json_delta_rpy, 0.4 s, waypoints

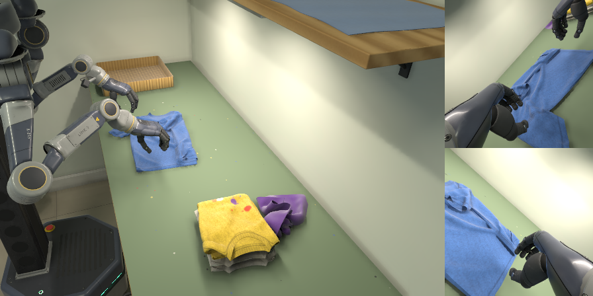R 447 -171 868, 17 3 -99, 97 20 17, 30, tips 15 24 124, 21 69 126, 4 69 125, -13 70 122, -28 72 109. L 371 118 878, 15 -3 -99, -95 27 -15, 30, tips 15 -24 124, 21 -69 125, 4 -69 125, -13 -70 122, -27 -72 110. Base. Camera 370 -1225 1563, 24 79 -56, 96 -28 1

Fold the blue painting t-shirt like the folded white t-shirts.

{"right": {"position": {"x": -66.8, "y": -0.5, "z": -14.5}, "rotation": {"roll": -1.7, "pitch": 9.5, "yaw": 1.5}, "thumb": {"thumb_x": 0.1, "thumb_y": -0.4, "thumb_z": 0.8}, "middle": {"middle_x": 0.0, "middle_y": -0.5, "middle_z": 0.8}, "little": {"little_x": 0.8, "little_y": 0.2, "little_z": 0.0}}, "left": {"position": {"x": -72.4, "y": -0.8, "z": -10.3}, "rotation": {"roll": 1.6, "pitch": 8.3, "yaw": -13.2}, "grip": 0.31, "thumb": {"thumb_x": 0.1, "thumb_y": 0.1, "thumb_z": 0.0}, "little": {"little_x": 0.1, "little_y": -0.1, "little_z": 0.0}}, "base": {"forward": 0.0, "left": 0.1, "turn_left": 0.0}}
